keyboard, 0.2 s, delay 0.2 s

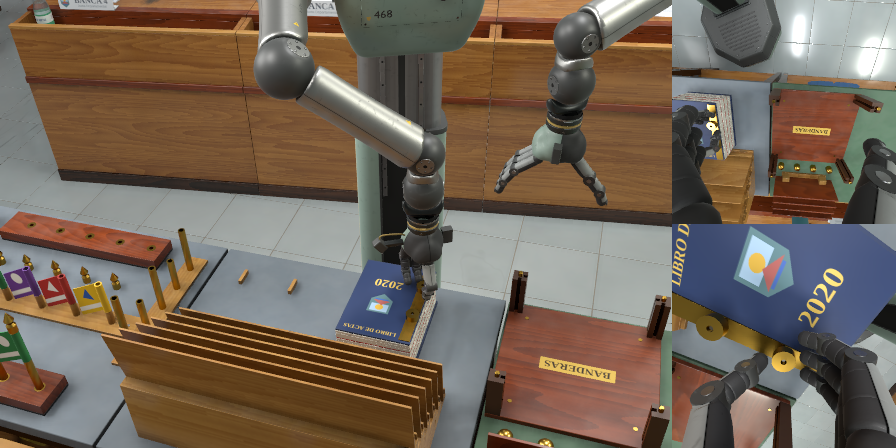R 108 1051 1117, 0 100 -1, -21 1 98, 34, tips 0 -27 145, 23 24 146, 0 25 146, -23 24 146. L 345 863 1148, -4 100 2, 94 4 -34, 126, tips 0 93 134, 23 -90 136, 0 -91 136, -23 -91 136. Base. Camera 1165, -4 62 78, 100 6 0

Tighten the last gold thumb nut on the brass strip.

R> d1 r1 q24
